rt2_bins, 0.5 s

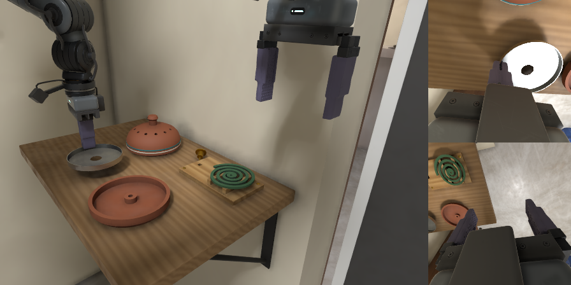R 582 -211 242, 0 0 -100, 0 -100 0, 94. L 461 266 52, 0 0 -100, -13 -99 0, 3. Base. Camera 243 -406 335, 64 66 -39, 73 -68 3

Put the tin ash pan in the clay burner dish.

0 128 128 128 128 128 128 0 132 38 134 128 129 99 254 128 128 128
